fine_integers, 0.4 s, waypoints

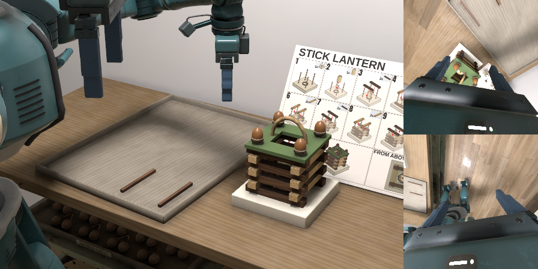R 312 -279 507, 0 0 -100, 0 -100 0, 110. L 438 276 263, 1 0 -100, -5 100 0, 90. Base. Camera 500 -1050 799, -8 89 -44, 100 8 -1
31205,-27860,50664,-31410,-1,9,11000,43849,27642,26314,-708,31338,74,8996,0,0,0

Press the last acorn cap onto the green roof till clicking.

31143,-27838,50692,-31417,0,-1,11000,37995,30650,26675,-655,31464,67,8996,28,-30,2
